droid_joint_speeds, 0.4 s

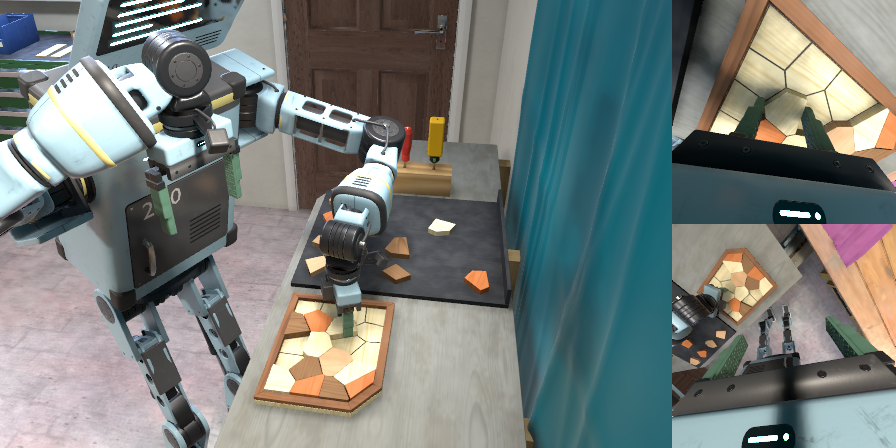R joints 130 35 -77 97 -63 113 -109, 399 -167 447, 0 0 -100, 0 -100 0, 110. L joints 89 30 -96 102 75 -80 125, 429 110 36, 0 1 -100, 77 -64 -1, 52. Torso joints 493. Base. Camera 998 -584 877, -54 64 -55, 78 63 -3

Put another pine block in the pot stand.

[0.00, 0.00, 0.00, 0.00, 0.00, 0.00, 0.00, 0.00, 0.00, 0.00, 0.00, 0.00, 0.00, 0.00, 0.00, 0.40, 0.000, 0.000, 0.000, 0.000]
